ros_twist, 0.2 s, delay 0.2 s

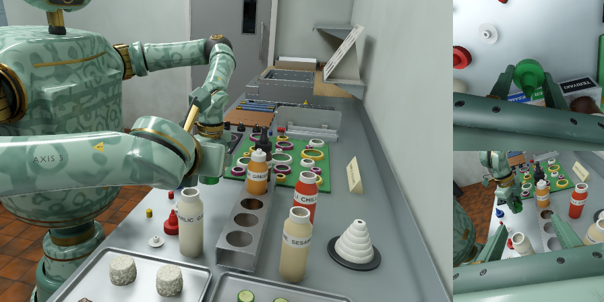R 487 -181 1141, -1 91 -41, 100 1 -1, 72. L 416 76 965, 0 -1 -100, 50 86 -1, 46. Base. Camera 659 -699 1387, -23 89 -39, 97 26 2

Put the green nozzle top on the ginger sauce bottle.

right_twist: {linear: {x: 0.000, y: 0.000, z: 0.000}, angular: {x: 0.00, y: 0.00, z: 0.00}}
right_gripper: {position: 0.072}
left_twist: {linear: {x: 0.048, y: 0.010, z: 0.121}, angular: {x: -0.01, y: -0.02, z: 0.71}}
left_gripper: {position: 0.037}
cmd_vel: {linear: {x: 0.000, y: 0.000}, angular: {z: 0.00}}
